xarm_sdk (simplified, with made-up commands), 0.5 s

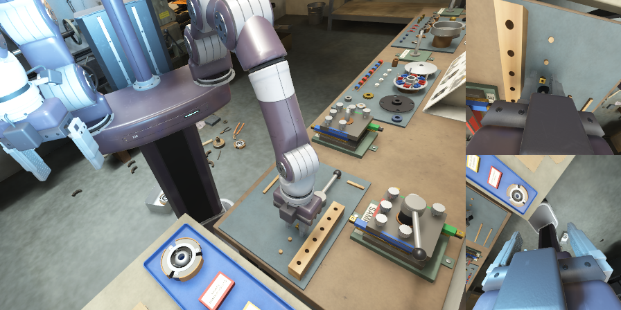R 330 -208 329, 0 0 -100, -34 -94 0, 94. L 503 167 34, -1 0 -100, -93 -36 1, 28. Base. Camera 790 -48 613, -71 23 -67, 45 88 -16
right.set_servo_cartesian([330.0, -208.3, 329.5, -180.0, 0.0, -19.9])
right.set_gripper_position(850)
left.set_servo_cartesian([502.8, 166.9, 34.2, 179.6, 0.4, -68.6])
left.set_gripper_position(256)
base.move(0.0, 0.0, 0.0)

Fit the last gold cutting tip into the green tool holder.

right.set_servo_cartesian([329.9, -208.5, 329.4, -180.0, 0.1, -19.9])
left.set_servo_cartesian([502.9, 166.4, 26.9, 179.6, 0.5, -68.6])
left.set_gripper_position(3)
base.move(0.1, 0.0, 0.0)
